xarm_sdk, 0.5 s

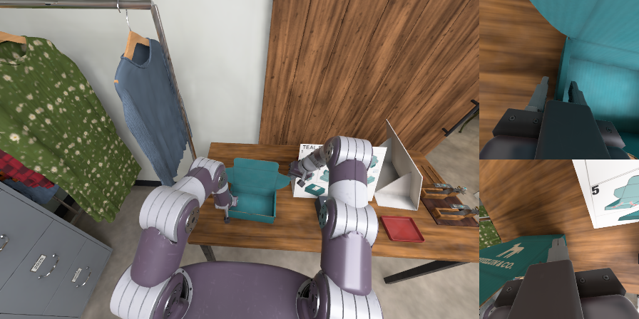R 584 -198 157, 20 35 -91, -7 -93 -37, 0. L 513 90 33, 52 -4 -85, -9 -100 0, 42. Base. Camera 23 4 905, 67 5 -74, 7 -100 0
right.set_servo_cartesian([583.7, -198.0, 157.1, -157.9, -9.2, -8.3])
right.set_gripper_position(0)
left.set_servo_cartesian([513.1, 89.8, 33.1, -179.8, -31.2, -5.1])
left.set_gripper_position(380)
base.move(0.0, 0.0, 0.0)

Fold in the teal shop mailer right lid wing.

right.set_servo_cartesian([523.2, -171.4, 155.9, -154.8, -11.1, -10.2])
left.set_servo_cartesian([511.8, 88.3, 21.9, -179.7, -31.5, -5.2])
left.set_gripper_position(73)
